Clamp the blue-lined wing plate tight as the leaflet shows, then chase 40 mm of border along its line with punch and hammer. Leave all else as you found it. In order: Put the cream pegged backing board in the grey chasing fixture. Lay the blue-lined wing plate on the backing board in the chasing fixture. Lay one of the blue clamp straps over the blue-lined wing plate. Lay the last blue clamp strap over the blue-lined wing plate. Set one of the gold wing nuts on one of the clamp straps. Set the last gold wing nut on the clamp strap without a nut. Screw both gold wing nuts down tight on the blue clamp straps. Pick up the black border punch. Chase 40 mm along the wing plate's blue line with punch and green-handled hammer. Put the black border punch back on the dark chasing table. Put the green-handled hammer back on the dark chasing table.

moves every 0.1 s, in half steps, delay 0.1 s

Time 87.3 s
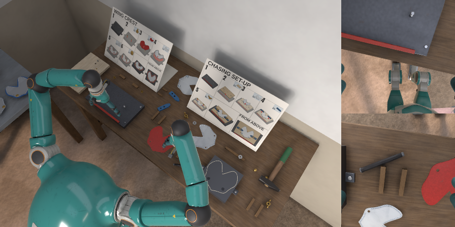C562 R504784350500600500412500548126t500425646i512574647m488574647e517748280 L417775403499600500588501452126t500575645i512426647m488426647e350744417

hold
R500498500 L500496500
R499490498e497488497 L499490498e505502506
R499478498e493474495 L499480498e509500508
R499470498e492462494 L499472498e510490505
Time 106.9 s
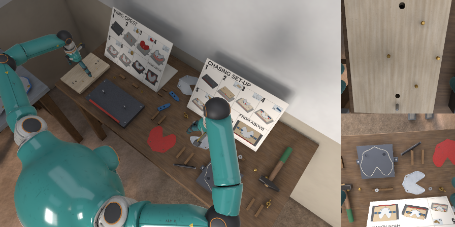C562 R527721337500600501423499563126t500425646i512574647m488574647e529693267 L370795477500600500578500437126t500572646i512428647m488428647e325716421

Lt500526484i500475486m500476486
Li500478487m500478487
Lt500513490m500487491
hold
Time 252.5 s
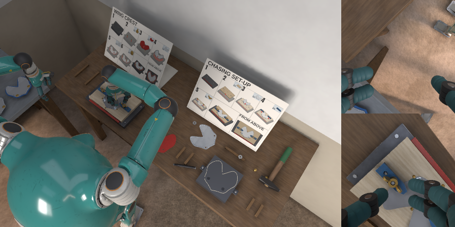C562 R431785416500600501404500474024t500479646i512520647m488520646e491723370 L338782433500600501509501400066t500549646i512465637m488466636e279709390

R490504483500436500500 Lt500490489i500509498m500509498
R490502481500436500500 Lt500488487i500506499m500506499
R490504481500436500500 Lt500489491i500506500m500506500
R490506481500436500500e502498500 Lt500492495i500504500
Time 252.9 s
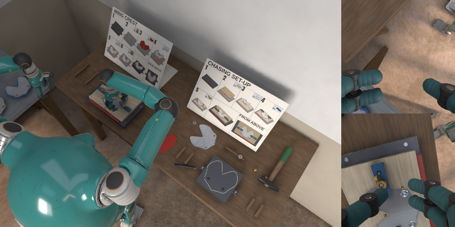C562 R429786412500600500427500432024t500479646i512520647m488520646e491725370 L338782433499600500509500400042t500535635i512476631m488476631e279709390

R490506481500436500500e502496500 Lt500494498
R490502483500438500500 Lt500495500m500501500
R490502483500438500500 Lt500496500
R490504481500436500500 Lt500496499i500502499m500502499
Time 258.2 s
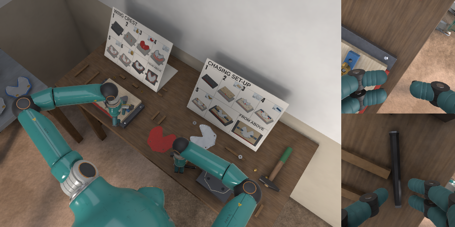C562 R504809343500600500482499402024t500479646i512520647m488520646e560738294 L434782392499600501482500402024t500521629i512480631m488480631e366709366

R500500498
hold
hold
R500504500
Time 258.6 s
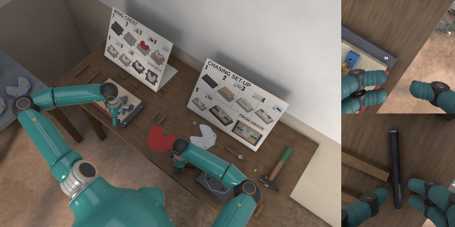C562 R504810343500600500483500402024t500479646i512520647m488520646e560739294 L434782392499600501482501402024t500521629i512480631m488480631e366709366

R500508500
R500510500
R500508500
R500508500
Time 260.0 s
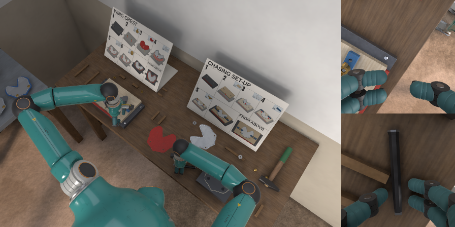C562 R504812343500600500483500402025t500479645i512520647m488520646e560740294 L434782392499600501482500402024t500521629i512480631m488480631e366709366

Rm500496500
Rt500505500i500495500m500495500
Rt500505500i500495500
Rt500505500i500495500m500495500
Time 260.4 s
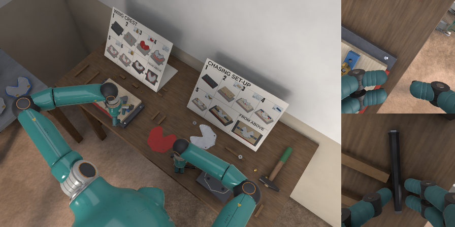C562 R504811343500600500483500402015t500484645i512515647m488516646e560740294 L434782392499600501482500402024t500521629i512480631m488480631e366709366

Rt500505500i500495500m500495500
Rt500505500i500495500m500495500
Rt500499500i500495500m500495500
Rt500499500i500500499m500498500
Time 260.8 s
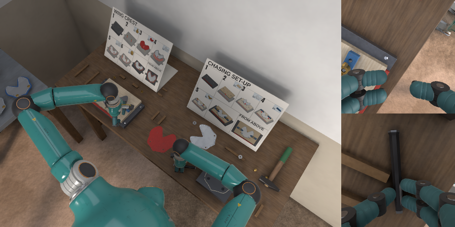C562 R504811343500600500483500402005t500489646i512511647m488511647e560740294 L434782392499600501482500402024t500521629i512480631m488480631e366709366

Rt500505498i500497498m500498499
Rt500508497i500496498m500498498
hold
hold
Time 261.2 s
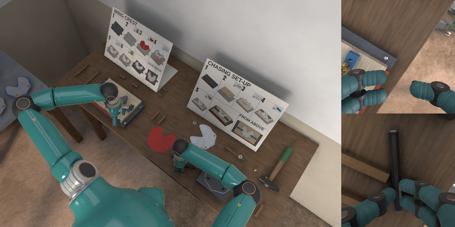C562 R504811343500600500483500402002t500490645i512509646m488509646e560740294 L434782392499600501482500402024t500521629i512480631m488480631e366709366

R498502498500498500500t500504499
R490502494500492500500m500498500
R480502488500488500500t500503499
R476502487500486500500
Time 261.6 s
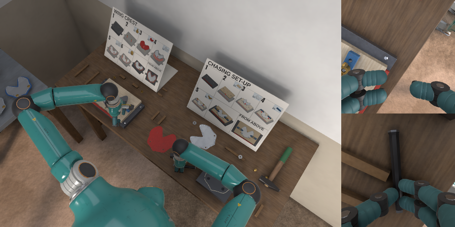C562 R503811342500600500485500401000t500492645i512509646m488508645e560740294 L434782392499600501482500402024t500521629i512480631m488480631e366709366

R476502487500484500500
R474502487500484500500
R476502487500486500500
R486502490500490500500
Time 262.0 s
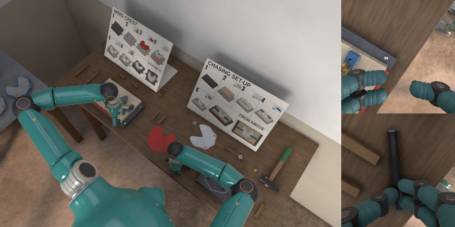C562 R498811339500600500496500400000t500492645i512508646m488508646e558740295 L434782392499600501482500402024t500521629i512480631m488480631e366709366

hold
hold
hold
Rt500502499i500498499
Rt500501500i500499500m500500501
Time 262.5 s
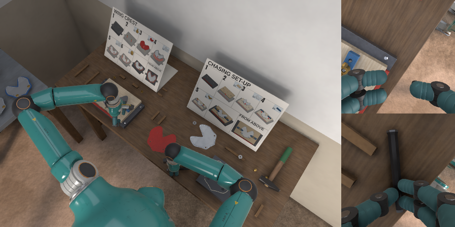C562 R496811338500600500500500400000t500492645i512508646m488508646e557740296 L434782392499600501482500402024t500521629i512480631m488480631e366709366

Rt500498500i500502500m500502500
Rt500497500i500503500m500503500
Rt500496500i500505500m500505500
Rt500491500i500509500m500509500
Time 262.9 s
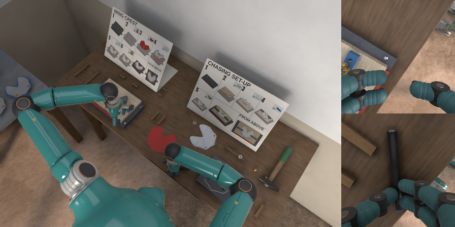C562 R496811338500600500500500400002t500490645i512509646m488509646e557740296 L434782392499600501482500402024t500521629i512480631m488480631e366709366

Rt500488500i500509500m500509500
Rt500491500
Rt500496501i500504501
Rm500502501
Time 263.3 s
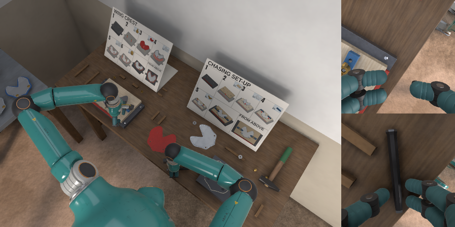C562 R496811338500600500500500400022t500479645i512518646m488518646e557740296 L434782392499600501482500402024t500521629i512480631m488480631e366709366

R500494500 L522502484500498500500
R500480500 L561506455500496500500
R500460502 L589508436500494500500
R500440502 L595508432498492500500
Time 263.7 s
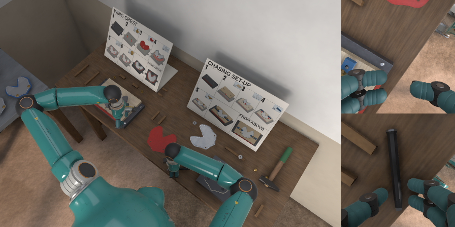C562 R496809338500600500500500400024t500479646i512520647m488520647e558739296 L440782387499600501483501401024t500521629i512480631m488480631e369713370

R514426498500504500500t500493500i500508500m500508500 L593508432498492500500
R542418491500510500500t500492500 L595510430500494498500e599558550
R576436484498516500500 L595508430500494498500e609550542
R604470478498520500500 L595508430498492500500e617546534
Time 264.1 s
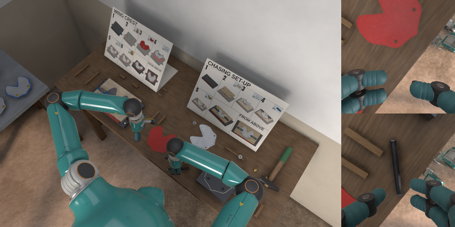C562 R500793338500600501497501400033t500474646i512524647m488524647e562730294 L461784373500600501489501401024t500521629i512480631m488480631e387727382

R617494473498520500500 L595510430498492500500
R621500473500520500500 L595508430500492500500
R619500473500520500500 L593508432500492500500
R619500473500520500500e548488417 L593508432498494498500
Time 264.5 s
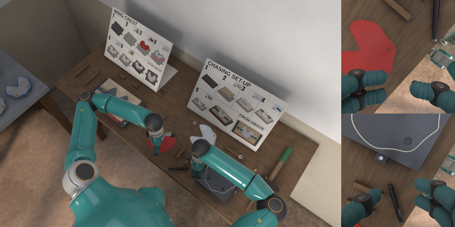C562 R525789332500600500482500402040t500471646i512528647m488528647e577727277 L482786357499600500494500400024t500521629i512480631m488480631e415737388

R621500473500522500500e538486419 L593508430498494498500
R621500473500522500500 L595508430500494500500
R619500473500520498500 L571506446500494500500
R621502473498520498500 L531504475
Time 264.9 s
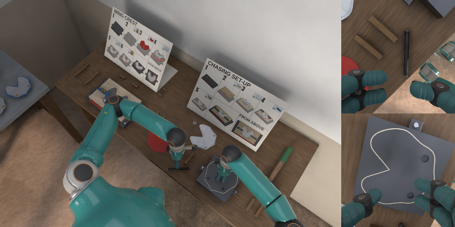C562 R552789327499600500466500406040t500471646i512528647m488528647e586725259 L503788342499600500499500400024t500521629i512480631m488480631e442741383

R622498475498520498500
R619498475500520498500 L498500502
R619500473500522500500
R621500471500522500500e505492470
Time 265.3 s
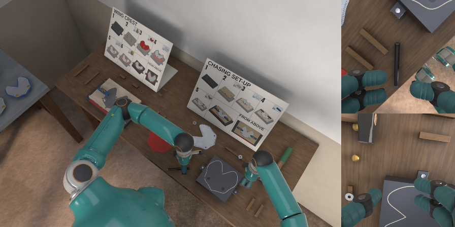C562 R578789321500600500452500412040t500471646i512528647m488528647e589724247 L507788339500600500501500400024t500521629i512480631m488480631e447741381

R621500471500520498500
R622498475500520498500
R594498480500516498500
R542500489
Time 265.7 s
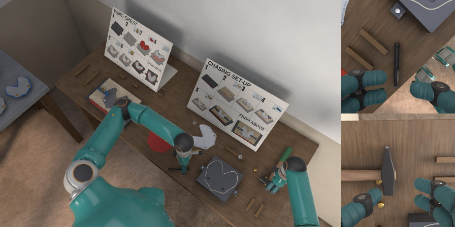C562 R605789315499600500438499421040t500471646i512528647m488528647e590724242 L507788339500600500501500400024t500521629i512480631m488480631e447742381

R508500498
hold
hold
hold
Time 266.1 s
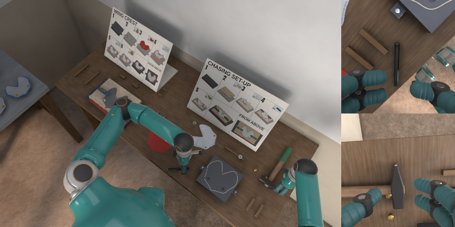C562 R611789314499600500436499423040t500471646i512528647m488528647e590724242 L507788339500600500501500400024t500521629i512480631m488480631e447742381

L488542502
L476582505500498498500
L476596507500496498500
L484590504
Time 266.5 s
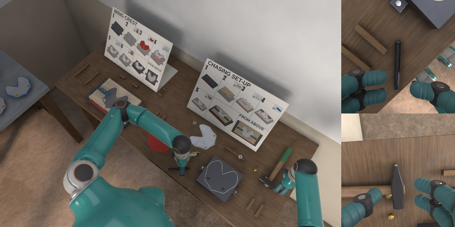C562 R611789314500600500436500423040t500471646i512528647m488528647e590724242 L504797339500600500501500400024t500521629i512480631m488480631e443747382

L490574502
L496552500500500500500
L500528500
L500510500
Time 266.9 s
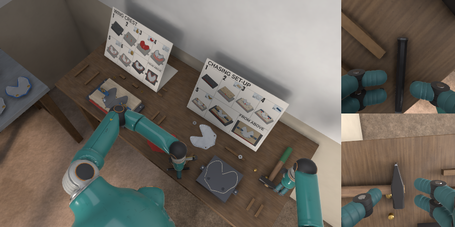C562 R611789314500600500436500423040t500471646i512528647m488528647e590724242 L502813340500600500502500400024t500521629i512480631m488480631e439755380

hold
R500500500
hold
L500504500
L500508500
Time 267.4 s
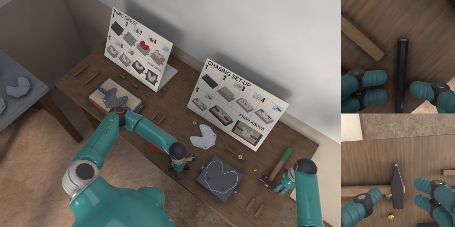C562 R611789314500600500436500423040t500471646i512528647m488528647e590724242 L502815340500600500502500400024t500521629i512480631m488480631e439756380

L500508498
L500508498
L500510500
L500510500
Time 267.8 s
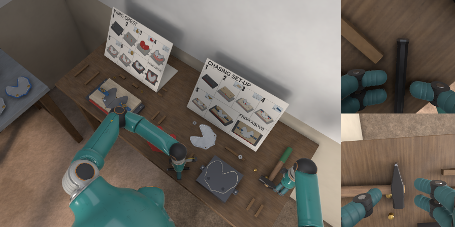C562 R611789314500600500436500423040t500471646i512528647m488528647e590724242 L502817340500600500502500400024t500521629i512480631m488480631e439757380

L500508500
L500500500
hold
hold
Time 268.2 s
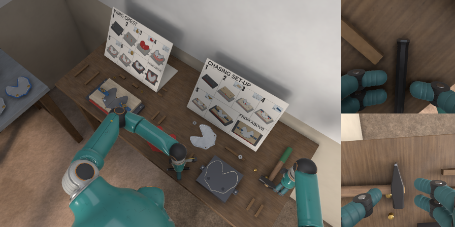C562 R610789314500600500436499423040t500471646i512528647m488528647e590724242 L502817340500600500502500400024t500521629i512480631m488480630e439757380

hold
Lm500499501
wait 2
L500502500
L500504500t500495500i500505500m500505500
hold
Lt500495500i500505500
Lt500497500i500505500m500504500
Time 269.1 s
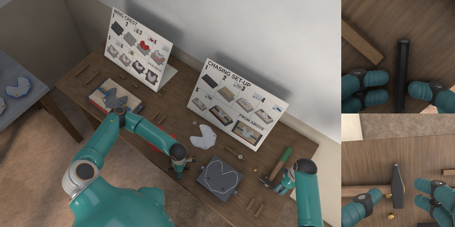C562 R610789314500600500436500423040t500471646i512528647m488528647e590724242 L502817340500600500503500400018t500518629i512483630m488483630e439757380

Lt500497500i500505500m500504500
Lm500504500
Lt500497500i500505500m500504500
Lt500499501i500504501m500504501
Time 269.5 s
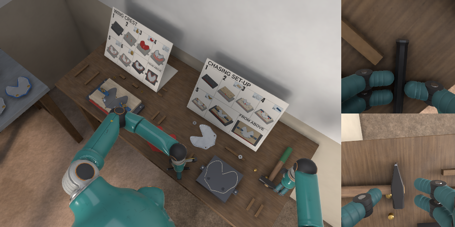C562 R610789314500600500436500423040t500471646i512528647m488528647e590724242 L502817340500600500502500400010t500515629i512488630m488488630e439757380

Lt500501500i500500501m500499500
Lt500494497i500504498m500504498
Lt500487491i500509493m500509494
Lt500482488i500514491m500514492
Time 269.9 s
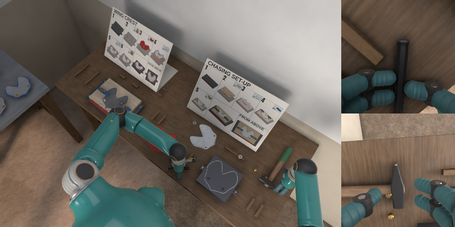C562 R610789314500600500436500423040t500471646i512528647m488528647e590724242 L502817340500600500502500400009t500515629i512490630m488489630e439757380

hold
Li500514492m500514492
L500498500t500484490m500514493
L500490500i500514492
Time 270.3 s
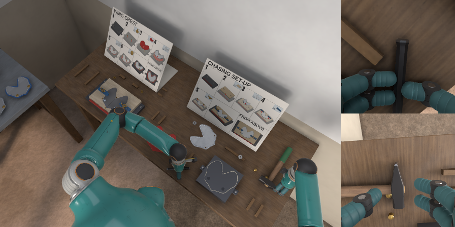C562 R610789314500600500436500423040t500471646i512528647m488528647e590724242 L502818340500600500502500400005t500512628i512490629m488490629e439757380

L500482500
L500480500
L500474500
L500460500
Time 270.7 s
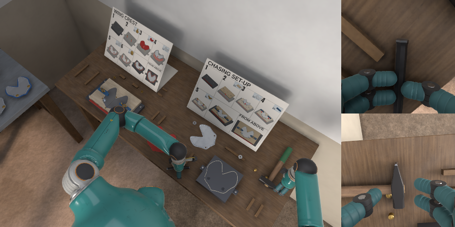C562 R611789314500600500436500423040t500471646i512528647m488528647e590724242 L502815340500600500502500400004t500512628i512491630m488491630e439756380

L500444500
L500426500
L500432500
L500464500
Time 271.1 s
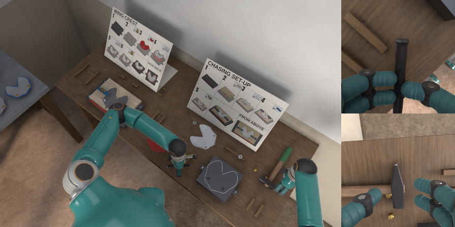C562 R611789314500600500436500423040t500471646i512528647m488528647e590724242 L502802340501600500502500400004t500512628i512491630m488491630e440749382

hold
hold
hold
L500474500
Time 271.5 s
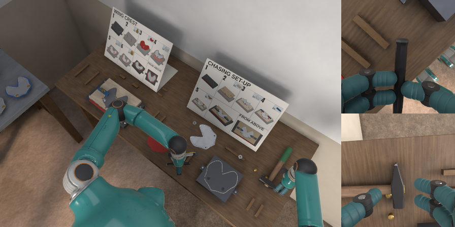C562 R610789314500600500436500423040t500471646i512528647m488528647e590724242 L502798340500600500503500400004t500512628i512491630m488491630e441747382

L500450500
L500462500
hold
hold
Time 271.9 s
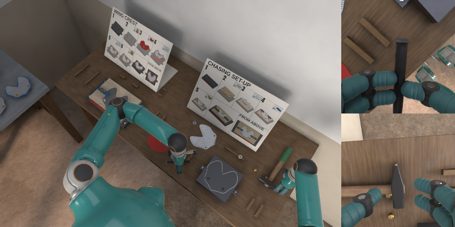C562 R611789314500600500436500423040t500471646i512528647m488528647e590724242 L502791340500600500502500400004t500512628i512491630m488491630e442743383

hold
R490540510500498500500 Lm500514491
R482578520
R484582516500498500500
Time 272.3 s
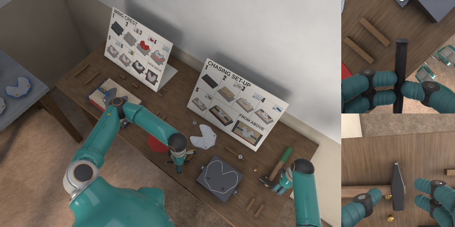C562 R609795315499600500437499423040t500471646i512528647m488528647e590726243 L502791340500600500503500400004t500512628i512491630m488491630e442743383

R494562508
R498548502
R500538500
R500520500
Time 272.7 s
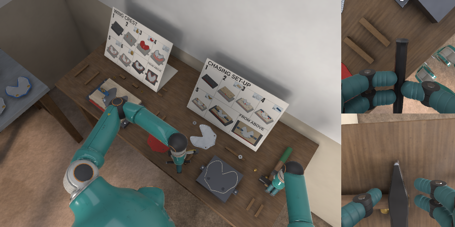C562 R608808317500600500437500422040t500471646i512528647m488528647e589734246 L502791340500600500502500400004t500512628i512491630m488491630e442743383

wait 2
R500500498
R500502500
R500504500
R500506500
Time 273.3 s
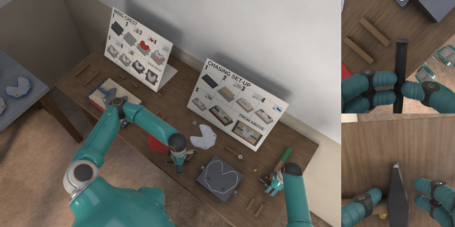C562 R608810317500600500437500422040t500471646i512528647m488528647e589735246 L502791340500600500503500400004t500512628i512491630m488491630e442743383

R500506500
R500506500
R500504500
R500504500
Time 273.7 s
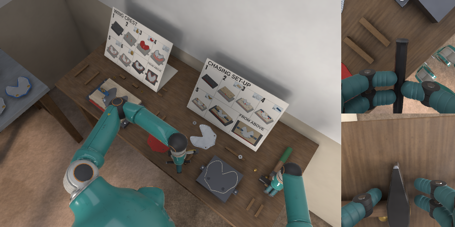C562 R608811317500600500437500422040t500471646i512528647m488528647e589736246 L502791340500600500503500400004t500512628i512491630m488491630e442743383

hold
R500502500
R500504500t500505500i500495500m500495500
Rt500506500i500494500m500494500
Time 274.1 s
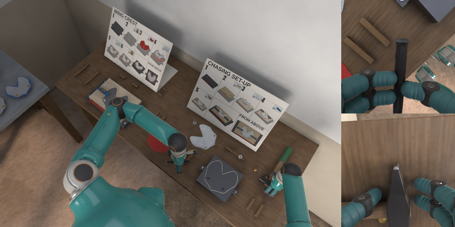C562 R608812317500600500437500422040t500471646i512528647m488528647e589736246 L502791340500600500503500400004t500512628i512491630m488491630e442743383

Rt500506500
Rt500506500i500494500m500494500
Rt500506500i500494500m500494500
Rt500506500i500494500m500494500
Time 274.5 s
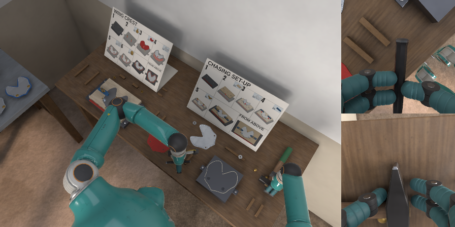C562 R608812317499600500437500422027t500478646i512522647m488522647e589736246 L502791340500600500503500400004t500512628i512491630m488491630e442743383

Rt500506500i500494500m500494500
Rt500501500i500494500m500499500
Ri500494499
R500506500t500508497m500494498
R500506500t500521491i500487494m500484494
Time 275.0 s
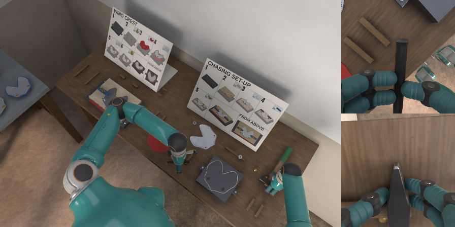C562 R608812317500600500437500422019t500481646i512515647m488520647e589736246 L502791340500600500503500400004t500512628i512491630m488491630e442743383

Rt500531484i500479490m500476490
Rt500534481i500476488m500473488
hold
Rt500532482
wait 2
R500496500
R498490500
R498480500
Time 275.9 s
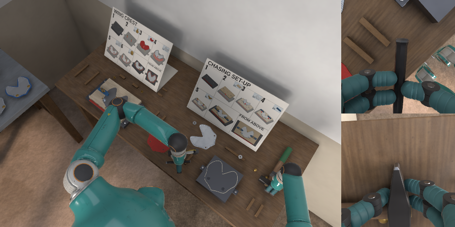C562 R608812317499600500437499422016t500483645i512514646m488519646e589736246 L502791340500600500503500400004t500512628i512491630m488491630e442743383

R500466500
R500450500
R500434500
R500418502 Li500514492m500515490
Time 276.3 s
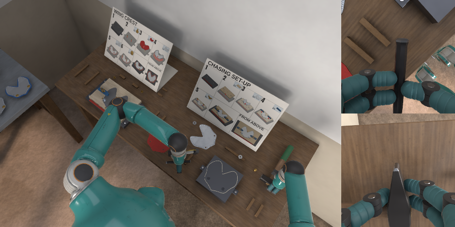C562 R608804317500600500437500422016t500483645i512514646m488519646e589733245 L502791340500600500502500400004t500512628i512491630m488491630e442743383

R500410502
R500442500
R498480500
hold
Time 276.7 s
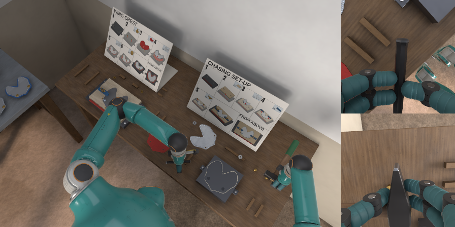C562 R608789317500600500437500422016t500483645i512514646m488519646e589726244 L502791340500600500503500400004t500512629i512491630m488491630e442743383

R500498500
R498496494502500500500
R487484468
R477474438e505472432
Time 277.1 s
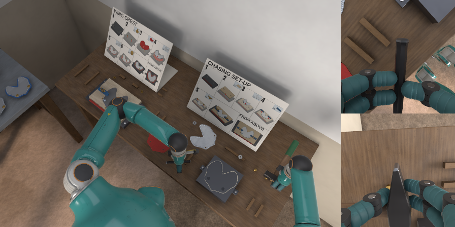C562 R607789316500600500437500422016t500483645i512514646m488519646e589726244 L502791340500600500503500400004t500512629i512491630m488491630e442743383

R470472421e502466416
R470480421e498472418
R479492450
R494494486
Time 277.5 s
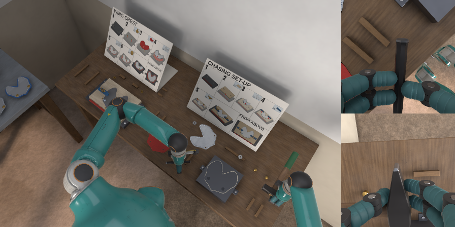C562 R601785300501600500437501422016t500483645i512514646m488519646e590720227 L502791340500600500503500400004t500512629i512491630m488491630e442743383

hold
hold
hold
B499502501
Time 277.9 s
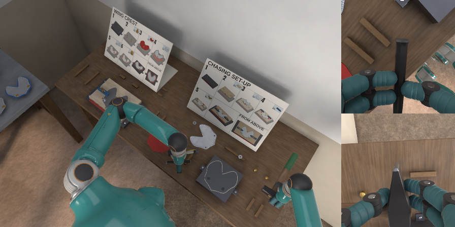C562 R601784299500600500437500422016t500483645i512514646m488519646e590720225 L502791340500600500503500400004t500512629i512491630m488491630e442743383

B498505504
B496509507
B494513509
B493517511
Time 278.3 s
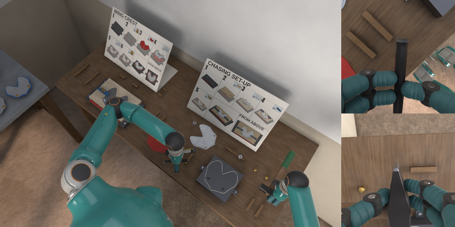C562 R598784302500600500438500421016t500483645i512514646m488519646e588720227 L498791341500600500504500400004t500512629i512491630m488491630e438743384

B492520513
B490523516
B489526518
B488528520
